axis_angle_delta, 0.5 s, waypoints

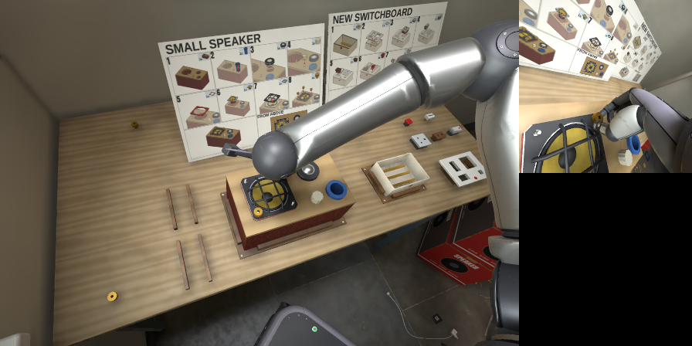R 435 -257 142, -1 0 -100, 5 -100 -1, 3, tips 12 28 103, 13 51 105, 6 37 53, -8 36 47. Base. Camera 338 49 630, 23 -47 -85, -82 -56 9

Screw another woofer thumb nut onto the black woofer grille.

position: 0.1 0.1 0.0; rotation: 0.66 -0.19 -0.72 0.1; gripper: 0.0; thumb: 0.9 2.9 -1.4; index: 0.6 -2.9 -1.5; ring: 0.0 -0.1 0.1
base: 0.0 0.0 0.0
